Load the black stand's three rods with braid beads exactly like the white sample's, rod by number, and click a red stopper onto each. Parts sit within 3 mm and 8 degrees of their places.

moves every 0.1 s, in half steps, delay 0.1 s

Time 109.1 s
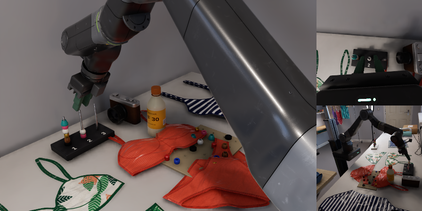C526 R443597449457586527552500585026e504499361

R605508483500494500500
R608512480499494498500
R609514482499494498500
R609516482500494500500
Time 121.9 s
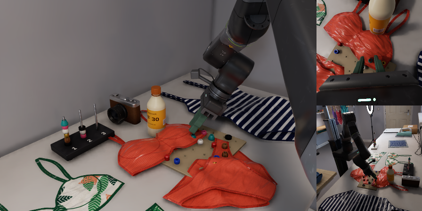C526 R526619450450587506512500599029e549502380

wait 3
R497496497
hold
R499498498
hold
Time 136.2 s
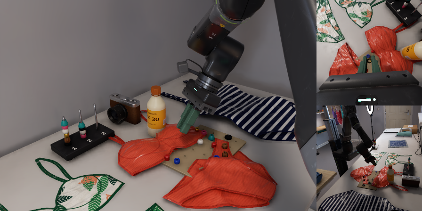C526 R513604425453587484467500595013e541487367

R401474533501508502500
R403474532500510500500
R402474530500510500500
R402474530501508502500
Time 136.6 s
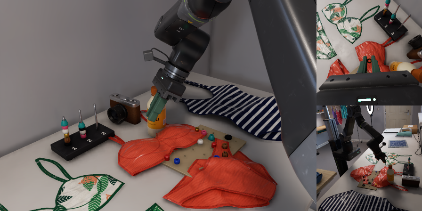C526 R492598432452587487474500596013e531489367

R401474533501508502500
R401474533501508502500
R402474530501508502500
R404476531501508502500
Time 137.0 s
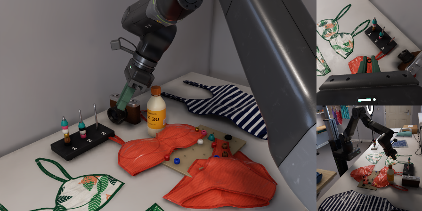C526 R470593440452587489479500598013e521495368

R407486531501506502500
R413502528500506500500
R431516521
R451524514501504502500
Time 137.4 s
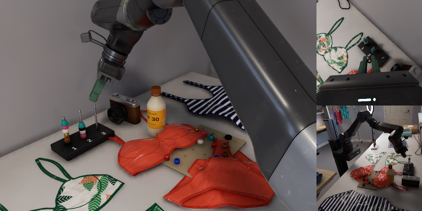C526 R450591446451587492484501599013e511505370

R470522508
R486516505
R496508501
hold
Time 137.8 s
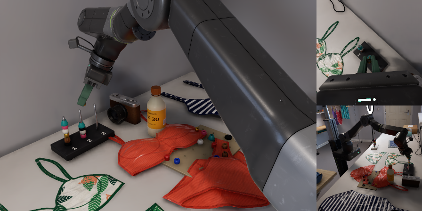C526 R443595449451587493486500599013e506512372

hold
R489500496
R481504493
R483508493
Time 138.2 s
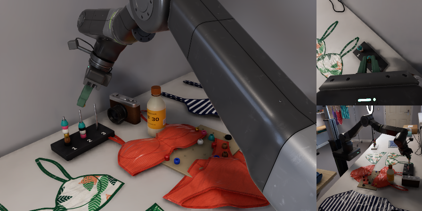C526 R441596449450587493486500599013e506513372

R493506495
R499508498
R502512499
R502516499
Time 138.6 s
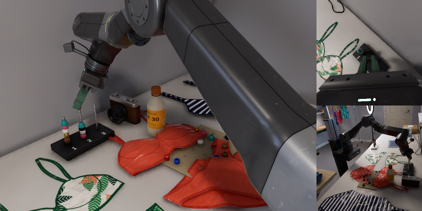C526 R439598448451587493486500599013e504515372

R500520497
R500528497
R500534497
R502530499
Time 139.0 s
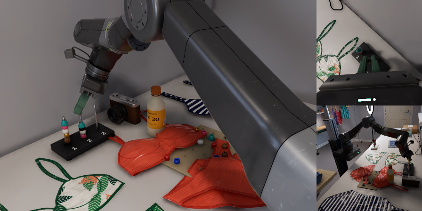C526 R439603448451587493486500599013e504517373

R502524499
R502514499
R500508497500500500510
R500500497500500500509
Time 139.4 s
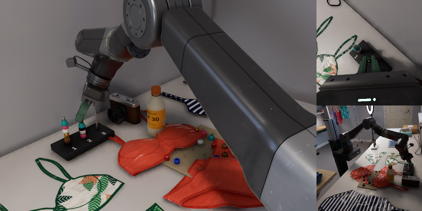C526 R439609448451587493486500599013e503520374

hold
R500498500
hold
hold
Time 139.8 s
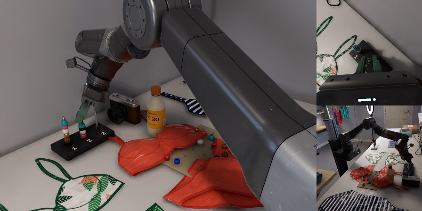C526 R439609448451587493486500599022e503520374

hold
hold
R503472497
R510446496
R535440491
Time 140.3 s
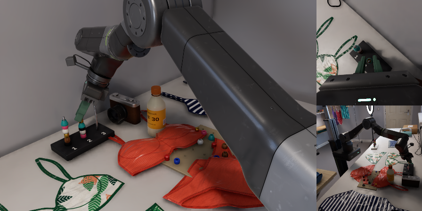C526 R439606448451587493486500599022e503519374

R563454484500498500500
R588472479500496500500
R602488477500492500500
R608496474500488500500
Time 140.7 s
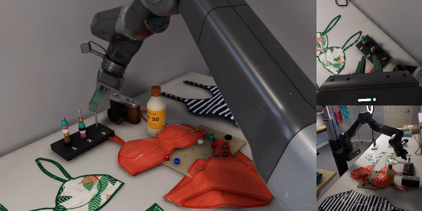C526 R454598445451587492484500599022e511506371

R609496476500488500503
R611496475499488498500
R609498473499486498500
R609498473499486498500
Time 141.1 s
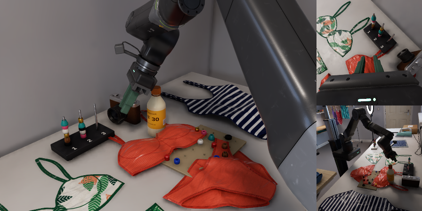C526 R475597441451586489477500597025e523497370

R608496474500486500500
R608496474500486500500
R609498473499486498500
R609498473499486498500
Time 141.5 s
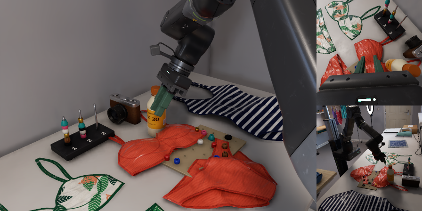C526 R501597435453586483466500594025e534491369

R608498474499486498500
R608498474500486500500
R608498474500486500500
R605512474499486498500
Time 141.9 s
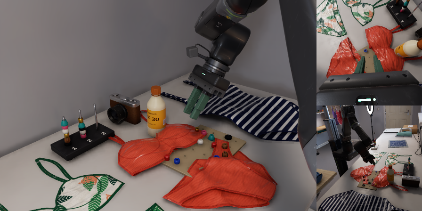C526 R525597430454586478456500590025e546488369

R598530475500486497500
R576556481500488500500
R553574488500490500500
R529576491499492498500
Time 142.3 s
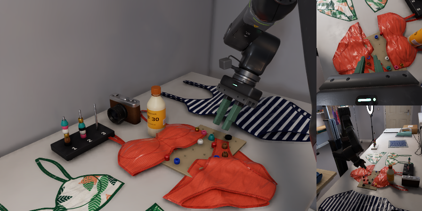C526 R542603426457586474449500586025e555490372

R513562494
R505542496502498499500
R503526497
R500512497
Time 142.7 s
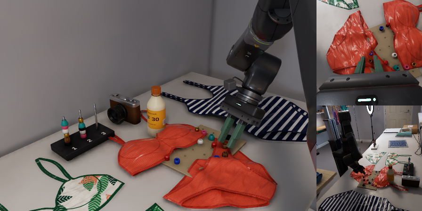C526 R546618425458586472445500584025e557498378

hold
hold
hold
R497516500
R498534501
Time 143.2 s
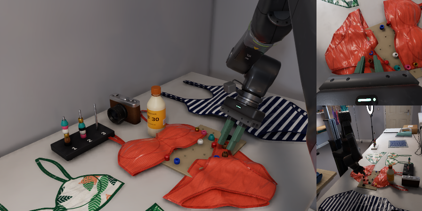C526 R546619425458587472445500584025e557499379

R498536501
R500526500
R500516497
R500508497
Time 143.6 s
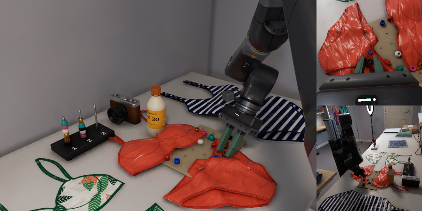C526 R546626425458586472445500584025e557503382

R499502498
hold
R500498497500500500475
R500498497
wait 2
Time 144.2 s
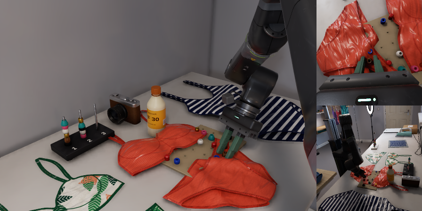C526 R546627425458586472445500584025e557504383

hold
hold
hold
hold
R499470498
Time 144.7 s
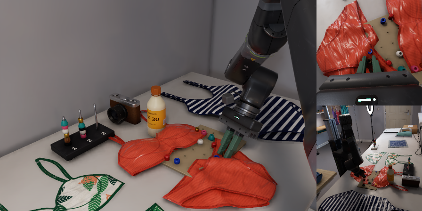C526 R546627425458586472445500584016e557504383

R494440500500504500500
R474420504500510500500
R448416508500514500500
R424428513500518500500
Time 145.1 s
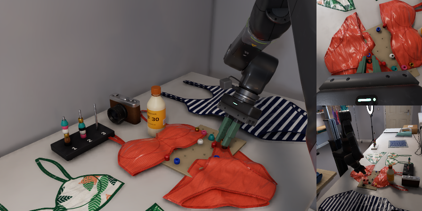C526 R542615426457587475450500586016e556498378

R407448518500520500500
R398464520500522500500
R394472521501524502500
R394474521501524502500
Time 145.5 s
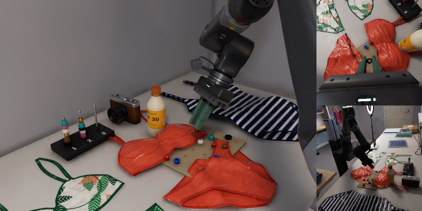C526 R522604431454587481463501593016e547491372

R395474523501524502500
R394474521501526502500
R394474521500526500500
R394474521500524500500
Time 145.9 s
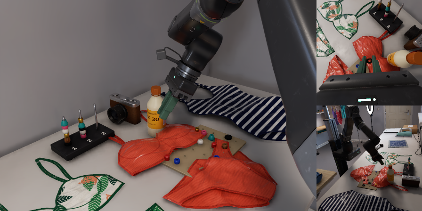C526 R499599436451587490481501598016e537490369

R395474523501524502500
R394474521501526502500
R394474521501524502500
R394474521503522500500
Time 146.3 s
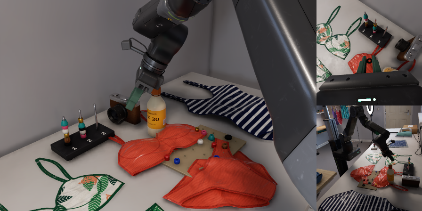C526 R476594441450587499500501600016e526491366

R397476522502522499500
R400486519500520500500
R405498519501518502500
R424514516501514502500
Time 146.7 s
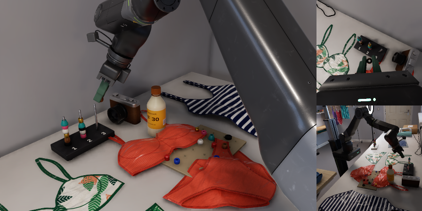C526 R454590446451587507515501599016e515495364

R445524511501508502500
R467526505501504502500
R483518502
R494508500
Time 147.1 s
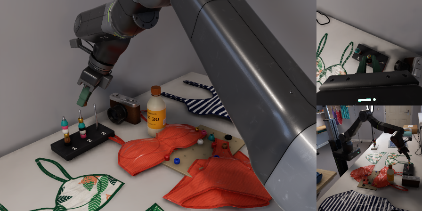C526 R443595448451587510520500598016e507502366

hold
hold
hold
R489500499
R477504501
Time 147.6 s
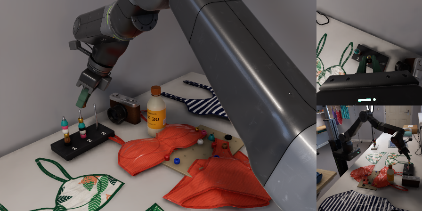C526 R443596449451587510520500598016e506503366

R482508500
R492506499
R499508498
R502512499
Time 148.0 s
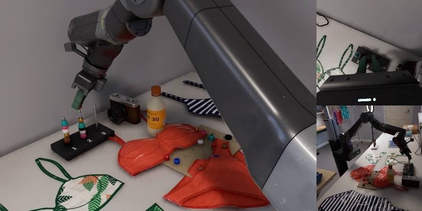C526 R439598449451587510520500598016e504506367

R502518499
R502520499
R502524499
R502522499
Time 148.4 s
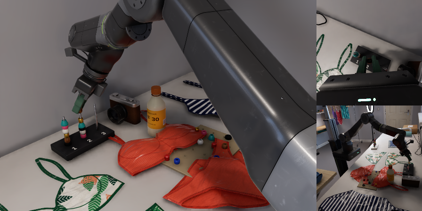C526 R439602449451587510520500598016e504508367

R502516499
R500508497500500500510
hold
R502500499
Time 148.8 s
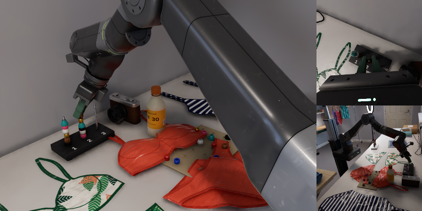C526 R439605449451587510520500598015e503510368

R502498499
hold
hold
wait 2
R502472499
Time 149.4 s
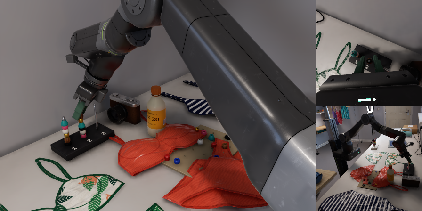C526 R439606449451587510520500598026e503510368

R507444499
R531430502500504500500
R559436507500508500500
R584448511500510500500
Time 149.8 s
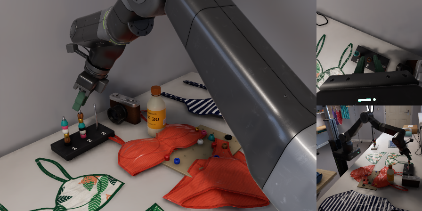C526 R442596449451587511522500598026e506504366

R600462514500512500500
R605470514500514500500
R605470514500514500496
R605470514499516498500
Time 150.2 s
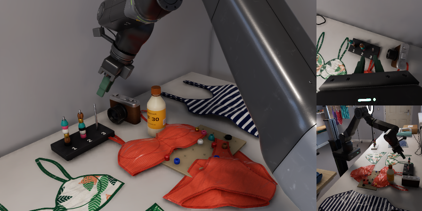C526 R462587452452586515530500595026e517494364

R604470513499516498500
R604470513500516500500
R605470514500516500500
R605470514499518498500
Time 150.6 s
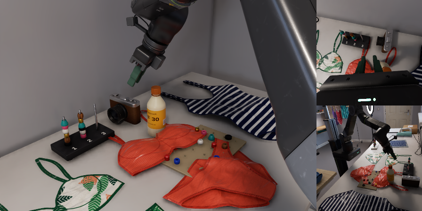C526 R481582455454586520540500592022e529486363

R605470514500518497500
R604470513502516499500
R603476511500516500500
R593498512500516500500
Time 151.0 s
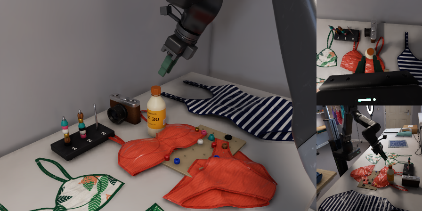C526 R507575459457587526552500585022e539481361

R581526511500514500500
R563562508500514500500
R546586504502516499500
R530600501500516497500
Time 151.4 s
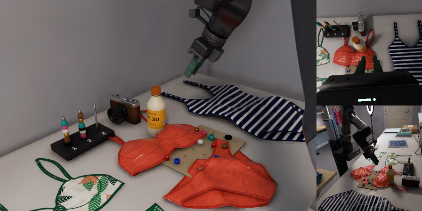C526 R525581462460586531562501579022e546482363

R521604500500514500500
R513602499500512500500
R507594499502512499500
R503578497502508499500
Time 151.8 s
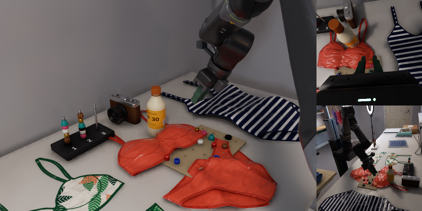C526 R530603463464587534570501572022e547490372

R503562497500506500500
R502540499
R499524498
R500510497
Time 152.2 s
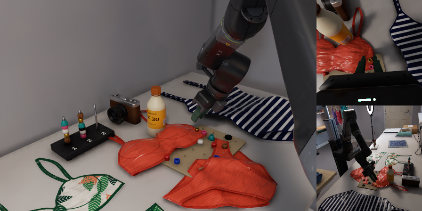C526 R531617463466587536573501568022e546498377

R500502497
hold
hold
R499516498
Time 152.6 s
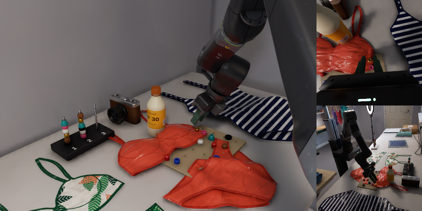C526 R531619463466587536573500568022e546499378

R498532501
R498536501
R500526500
R500514497
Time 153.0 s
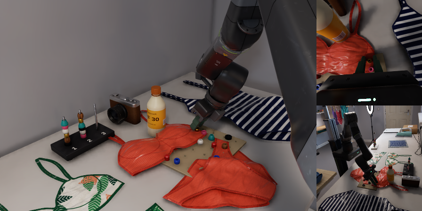C526 R530625463466587536573500569022e545502381

R500508497
hold
hold
R500498497502500499479
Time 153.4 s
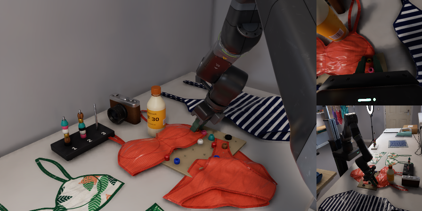C526 R530627463466587536573500568022e545504382

hold
hold
hold
hold
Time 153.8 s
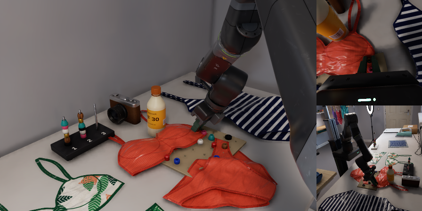C526 R530627463466587536573500568013e545504382

hold
R500470497
R499440498
R500412497500498500500
R500398497500494500500
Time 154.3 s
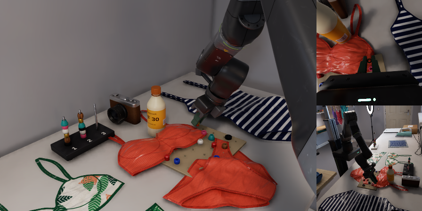C526 R530619463466587536573500569013e545500379

R499388498500494500500
R497388497500494500500
R493390498500492500500
R485394498498492501500
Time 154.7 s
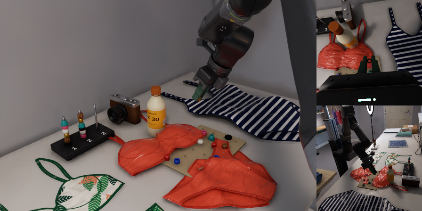C526 R530596463465587535570499572013e547488370

R458410494498494501500
R430432493500494500500
R406460492502492499500
R396482493500492500500
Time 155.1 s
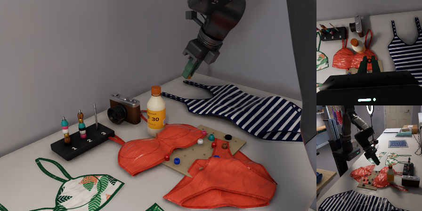C526 R519579462463587533566500575013e544481362

R391496491500492500500
R391500491501492502500
R390500490501492502500
R391500491501492502500
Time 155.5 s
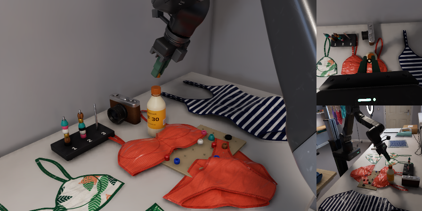C526 R499578461461587531562500579013e534483361

R390500490500492500500
R390502490500494500500
R393508490501494502500
R397518492501494502500
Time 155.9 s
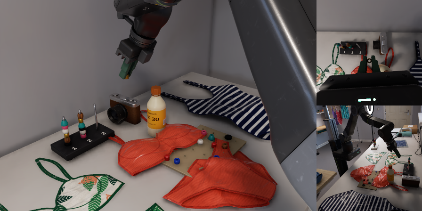C526 R472579460459587528557500582013e522488362

R411538493500494500500
R428556494500494500500
R451560495501496502500
R472552495
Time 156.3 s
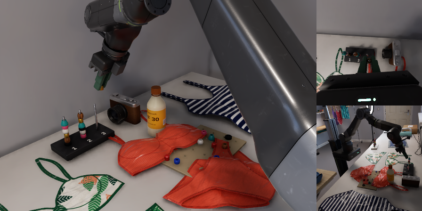C526 R454588459458587526553500585013e512497364

R486538496
R493526498
hold
R500502497
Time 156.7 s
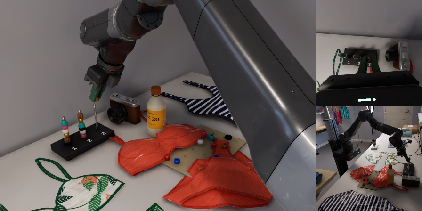C526 R451596459458587527553500585013e508502366

hold
hold
R493500504
R485502508
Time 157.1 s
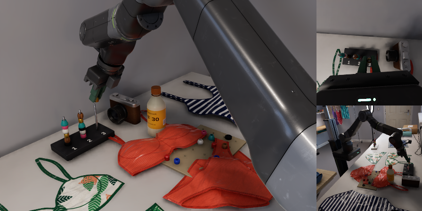C526 R451596458458587527553500585013e508502366

R488506505
R494508502
R500508500
R502512499
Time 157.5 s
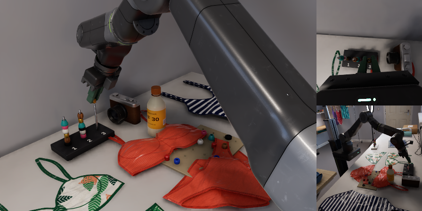C526 R449598460458587527553500585013e506505367

R502518499
R502528499
R502542499
R502554499
